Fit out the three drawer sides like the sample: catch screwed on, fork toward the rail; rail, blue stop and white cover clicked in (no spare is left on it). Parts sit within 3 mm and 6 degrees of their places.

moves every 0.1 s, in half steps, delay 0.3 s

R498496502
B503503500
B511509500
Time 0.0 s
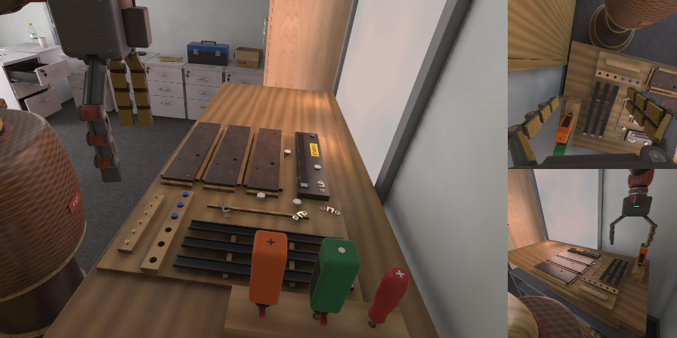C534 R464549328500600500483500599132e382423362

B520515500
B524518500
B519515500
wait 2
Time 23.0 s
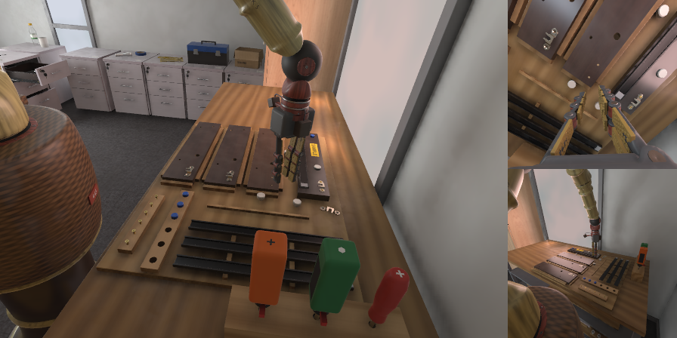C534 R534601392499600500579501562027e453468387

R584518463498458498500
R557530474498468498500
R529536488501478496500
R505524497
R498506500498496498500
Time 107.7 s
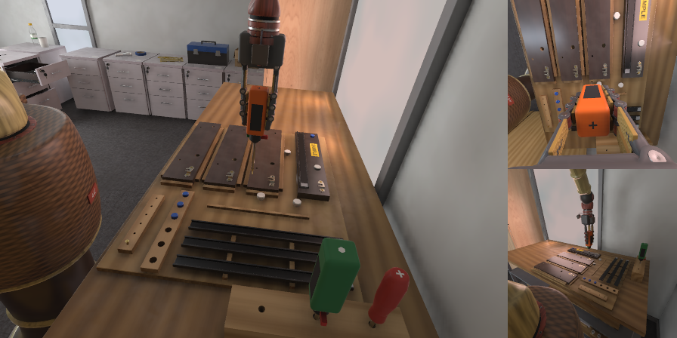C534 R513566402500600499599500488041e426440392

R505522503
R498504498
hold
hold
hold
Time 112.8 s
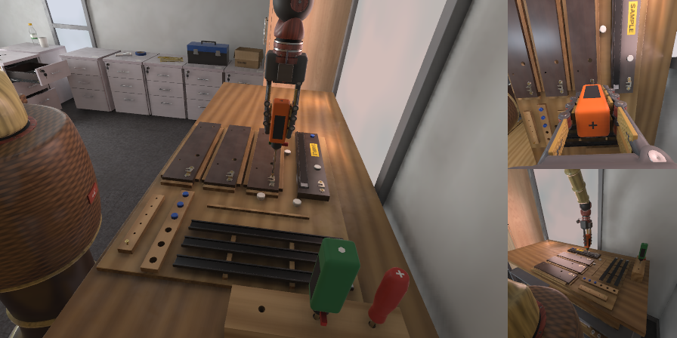C534 R524576410501600500599499488041e436449395

hold
R497516497
hold
hold
hold
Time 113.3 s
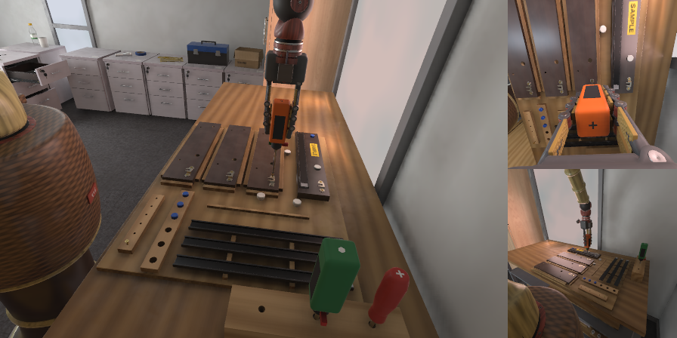C534 R524576410501600499599499488041e436449395

R495516497
hold
hold
R497516497
hold
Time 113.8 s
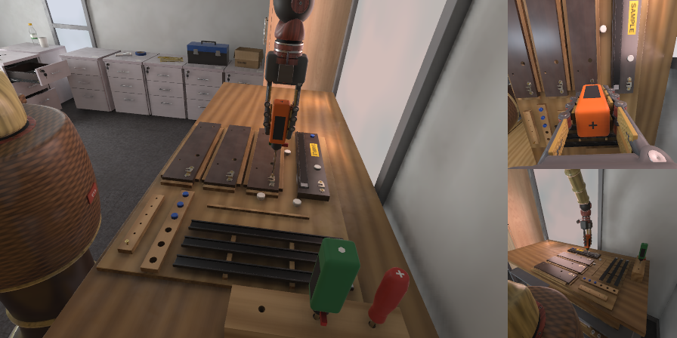C534 R524576410500600499599499488041e436449395

hold
R495516497
hold
R495516497
hold
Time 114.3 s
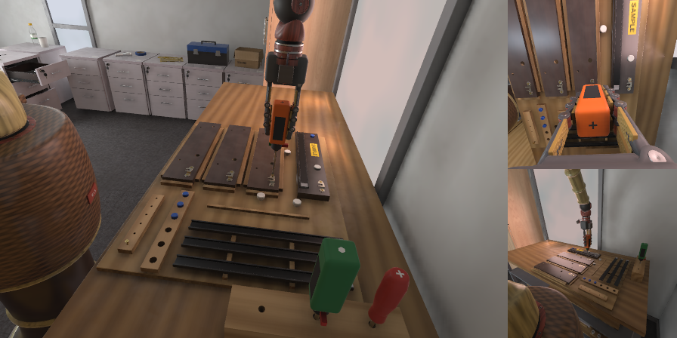C534 R524577410500600499599500489041e437450395

R497516497
hold
R495516497
R495518495
hold
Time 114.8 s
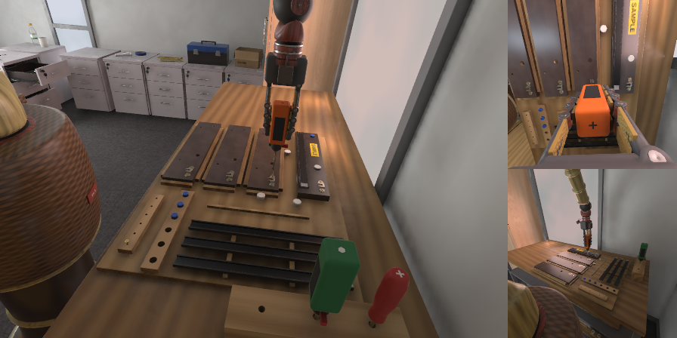C534 R524577410500600499599500489041e437450396

hold
R497518497
hold
R495516497
R495512497
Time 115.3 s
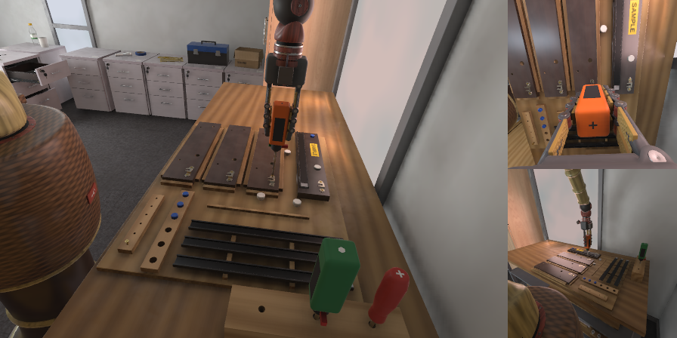C534 R524577410500600500599500489041e437450395

R495506497
R495502497
R495496497
R495492497
R497486497
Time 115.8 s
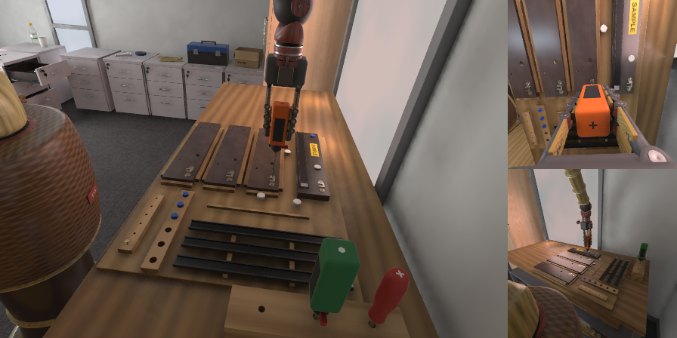C534 R524578410500600499599500489041e437450395

R497482497
hold
hold
hold
hold
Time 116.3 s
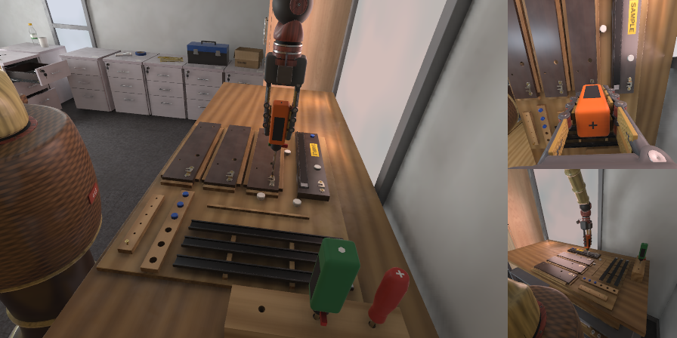C534 R524576410501600499599499488041e435448395

R498486498
R495476495
R481454484
R462444467
R436450445
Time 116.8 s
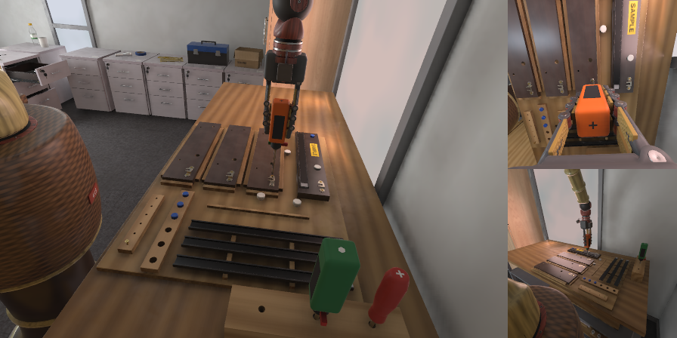C534 R523574410501600499599499488041e434447395

R413472428
R403490419
R405494420
R405496422
R405496422
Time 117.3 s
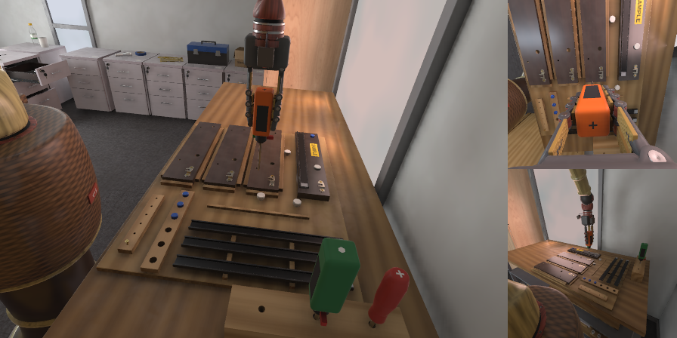C534 R507566397502600500599498488041e420436388

R405496422
R403496421
R403496421
R403496421
R405496420
